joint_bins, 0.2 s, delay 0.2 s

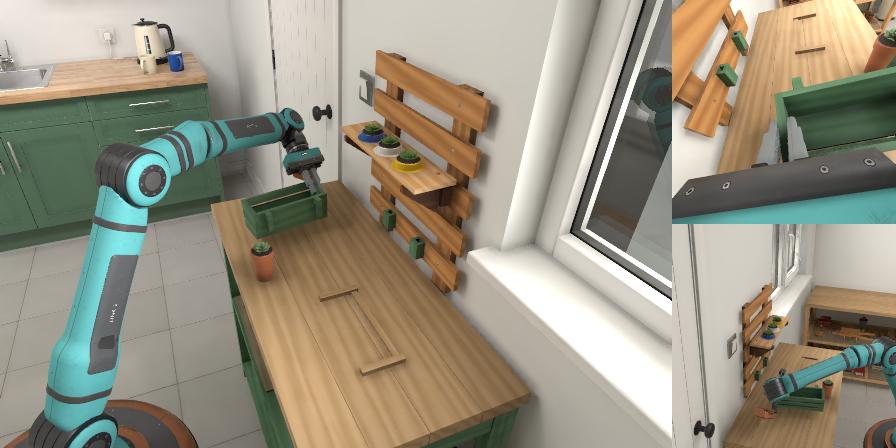R joints -22 26 76 -46 104 -62, 833 148 121, -8 -78 -62, -99 11 0, 11. Base. Camera 154 -843 767, 51 67 -54, 80 -61 0

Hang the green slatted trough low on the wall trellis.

125 121 133 123 109 110 1 128 128 128
